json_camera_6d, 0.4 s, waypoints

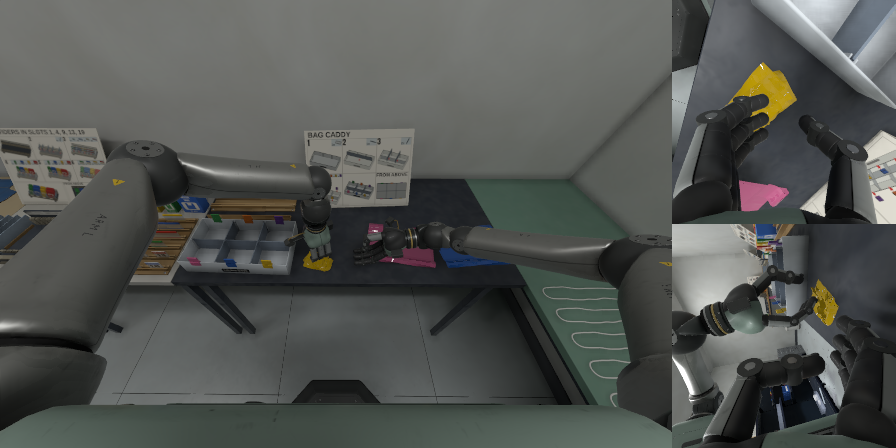R 60 64 682, -98 14 16, 21 64 74, 20, tips 0 27 111, 23 65 147, 0 65 147, -23 65 147. L -69 79 755, -8 52 85, -43 -79 44, 35, tips 0 27 145, 23 -26 147, 0 -25 147, -23 -26 146. Base. Head 0 49. Camera 1431, 0 -66 -75
{"right": {"position": [0.060, 0.064, 0.682], "rotation": [0.001, -0.753, 0.658, 0.209, 0.644, 0.736], "gripper": 0.020, "thumb": [0.000, 0.027, 0.111], "index": [0.023, 0.065, 0.147], "middle": [0.000, 0.065, 0.147], "ring": [-0.023, 0.065, 0.147]}, "left": {"position": [-0.069, 0.079, 0.755], "rotation": [-0.899, 0.332, -0.286, -0.431, -0.789, 0.437], "gripper": 0.035, "thumb": [0.000, 0.027, 0.145], "index": [0.023, -0.026, 0.147], "middle": [0.000, -0.025, 0.147], "ring": [-0.023, -0.026, 0.146]}, "base": [0.000, 0.000, 0.000], "head": [0.000, 0.852]}

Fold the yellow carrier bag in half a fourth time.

{"right": {"position": [0.059, 0.064, 0.682], "rotation": [0.001, -0.753, 0.658, 0.209, 0.644, 0.736], "gripper": 0.020, "thumb": [0.000, 0.027, 0.111], "index": [0.023, 0.066, 0.147], "middle": [0.000, 0.066, 0.147], "ring": [-0.023, 0.066, 0.147]}, "left": {"position": [-0.070, 0.094, 0.772], "rotation": [-0.888, 0.346, -0.301, -0.451, -0.782, 0.431], "gripper": 0.035, "thumb": [0.000, 0.027, 0.145], "index": [0.023, -0.026, 0.147], "middle": [0.000, -0.026, 0.147], "ring": [-0.023, -0.025, 0.147]}, "base": [0.000, 0.000, 0.000], "head": [0.001, 0.852]}
